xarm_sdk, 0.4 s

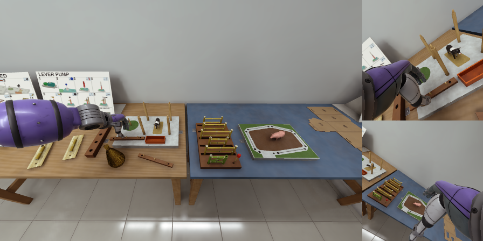R 274 -400 471, 0 0 -100, 100 0 0, 96, tips 15 -12 123, 21 106 124, 4 106 125, -13 107 122. L 543 286 87, -1 0 -100, -100 -2 1, 39, tips 15 -20 125, 24 -73 126, 6 -75 125, -10 -40 66. Base. Head 0 45. Camera 154 0 551, 71 0 -70, 0 -100 0
right.set_servo_cartesian([273.7, -400.3, 471.1, 179.9, -0.2, 90.0])
right.set_gripper_position(850)
right.move_thumb(14.9, -12.0, 123.1)
right.move_index(21.1, 105.7, 124.2)
right.move_middle(3.9, 106.3, 125.3)
right.move_ring(-12.6, 106.7, 121.6)
left.set_servo_cartesian([543.3, 285.8, 87.3, 179.7, 0.3, -88.7])
left.set_gripper_position(346)
left.move_thumb(15.5, -19.7, 124.5)
left.move_index(24.2, -73.0, 125.9)
left.move_middle(6.2, -74.5, 125.4)
left.move_ring(-9.7, -40.3, 65.5)
base.move(0.0, 0.0, 0.0)
head.move(0.1, 44.7)

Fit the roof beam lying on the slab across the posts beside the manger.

left.set_servo_cartesian([543.2, 285.3, 50.0, 179.7, 0.3, -88.7])
left.set_gripper_position(186)
left.move_thumb(14.9, -28.9, 124.9)
left.move_index(23.6, -61.4, 125.9)
left.move_middle(6.2, -66.1, 125.4)
left.move_ring(-9.8, -40.7, 65.1)
base.move(0.1, 0.0, 0.0)
